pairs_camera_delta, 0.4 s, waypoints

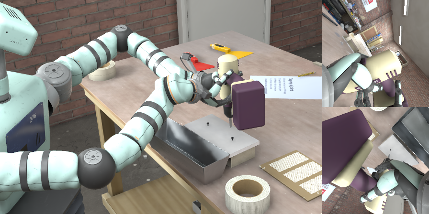R 194 -60 1295, 80 -52 28, 20 69 70, 78, tips 13 -6 104, 18 85 105, 4 85 105. L 206 -80 1318, 31 9 -95, -95 5 -31, 29, tips 2 -10 103, 23 -53 105, 3 -50 99. Camera 823, -7 -89 -46

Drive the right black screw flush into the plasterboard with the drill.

R: position x=-1 y=-1 z=-1 rotation rx=+0.1 ry=+0.1 rz=+0.0 grip=-10 thumb thumb_x=+0 thumb_y=+5 thumb_z=+0 index index_x=+0 index_y=-6 index_z=+0 middle middle_x=-1 middle_y=-5 middle_z=+0 | L: position x=-2 y=-3 z=-3 rotation rx=-1.3 ry=+0.1 rz=+0.0 grip=-15 thumb thumb_x=+14 thumb_y=-35 thumb_z=-9 index index_x=-5 index_y=+16 index_z=-5 middle middle_x=+1 middle_y=+18 middle_z=-12
